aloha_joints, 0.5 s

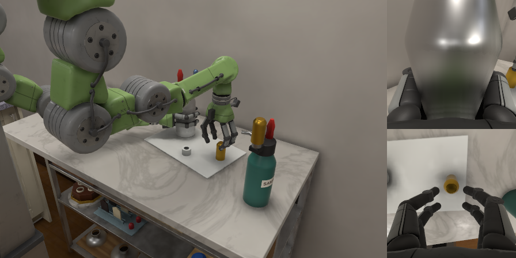R joints 10 -15 92 19 140 118 -126, 514 -270 1007, 0 0 -100, -23 -97 0, 45, tips 18 -31 147, 18 31 147, -18 30 146, -18 -31 146. L joints -17 -4 43 30 132 -41 -26, 636 -102 1011, 68 -73 0, -73 -68 0, 30, tips 19 27 144, 18 -19 143, -18 -20 143, -18 19 143. Torso joints 839. Base. Camera -293 -674 1556, 74 46 -49, 54 -84 2
[-0.294, -0.064, 0.759, 0.523, 2.305, -0.724, -0.452, 0.24, 0.019, 0.027, 0.144, 0.018, -0.019, 0.143, -0.018, -0.020, 0.143, -0.018, 0.019, 0.143, 0.167, -0.257, 1.614, 0.326, 2.446, 2.067, -2.202, 0.36, 0.018, -0.031, 0.147, 0.018, 0.031, 0.147, -0.018, 0.030, 0.146, -0.018, -0.031, 0.146, 0.839, 0.000, 0.000, 0.000]

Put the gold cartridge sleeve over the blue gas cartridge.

[-0.293, -0.067, 0.769, 0.513, 2.304, -0.726, -0.452, 0.12, 0.019, -0.002, 0.130, 0.017, 0.009, 0.133, -0.019, 0.009, 0.132, -0.019, -0.008, 0.134, 0.166, -0.246, 1.498, 0.368, 2.497, 1.973, -2.149, 0.36, 0.018, -0.031, 0.147, 0.018, 0.030, 0.147, -0.018, 0.031, 0.146, -0.018, -0.031, 0.146, 0.839, 0.000, 0.000, 0.000]
